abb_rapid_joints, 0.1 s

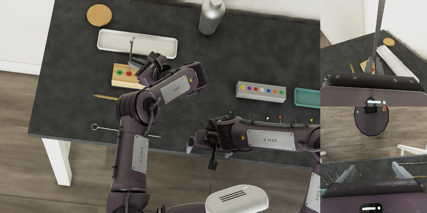R joints 141 -1 -133 117 -32 29 -157, 376 -1 211, 0 0 -100, 0 100 0, 110. L joints 97 5 -134 61 -78 -26 27, 676 265 165, 48 69 -54, 82 -57 0, 7. Torso joints 826. Camera -130 249 1747, 38 -5 -92, 10 -99 10
T_ROB_R: MoveAbsJ [140.7,-0.9,-133.0,117.0,-31.6,29.2,-156.7], vmax, fine, tool0;
T_ROB_R: g_MoveTo 110.0;
T_ROB_L: MoveAbsJ [96.8,4.8,-134.4,60.8,-78.1,-26.0,27.1], vmax, fine, tool0;
T_ROB_L: g_MoveTo 6.9;
Set_torso [825.7];

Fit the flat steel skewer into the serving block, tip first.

T_ROB_R: MoveAbsJ [140.7,-0.9,-133.0,117.1,-31.6,29.2,-156.7], vmax, fine, tool0;
T_ROB_L: MoveAbsJ [95.9,4.6,-134.7,60.1,-77.6,-26.3,27.2], vmax, fine, tool0;
T_ROB_L: g_MoveTo 0.1;
